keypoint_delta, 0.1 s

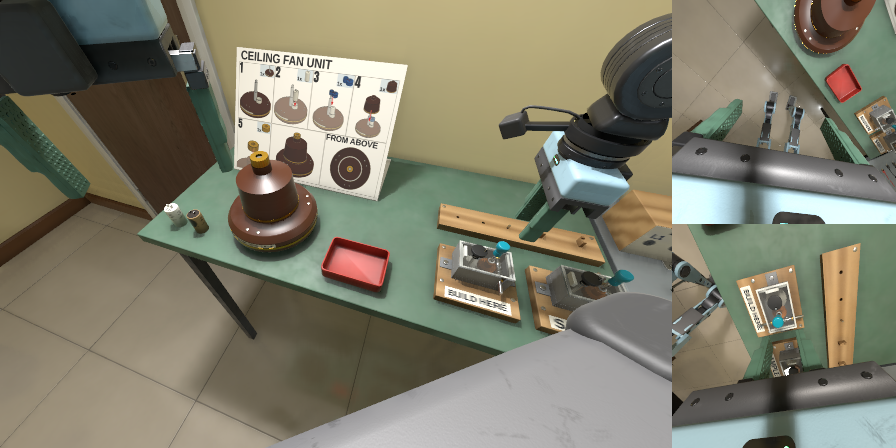R 291 283 250, 1 100 0, 32 0 95, 34. L -162 131 181, 0 100 0, 95 0 30, 110. Base. Camera 441, 0 75 66, 100 0 0

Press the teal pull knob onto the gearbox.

R538473511500500500500500500 L500500500 B500500500
